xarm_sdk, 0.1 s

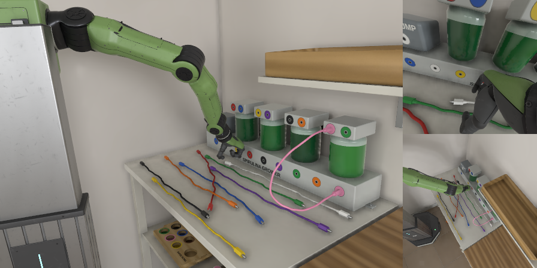R 195 -667 42, 34 13 -93, 16 -98 -8, 30, tips 16 15 112, 16 77 109, 6 43 74, -10 40 66. Base. Camera -954 -291 508, 94 -21 -28, -24 -97 -6
arm.set_servo_cartesian([195.2, -667.0, 42.0, -175.3, -20.6, 7.5])
arm.set_gripper_position(269)
arm.move_thumb(16.1, 14.8, 111.5)
arm.move_index(15.9, 77.1, 108.6)
arm.move_middle(6.4, 43.2, 74.2)
arm.move_ring(-10.0, 39.7, 65.9)
base.move(0.0, 0.0, 0.0)

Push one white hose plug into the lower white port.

arm.set_servo_cartesian([195.2, -667.3, 42.7, -175.2, -20.4, 7.3])
arm.set_gripper_position(157)
arm.move_thumb(17.1, 24.8, 106.5)
arm.move_index(16.9, 67.1, 107.6)
arm.move_middle(6.4, 43.2, 74.3)
arm.move_ring(-10.0, 40.4, 65.1)
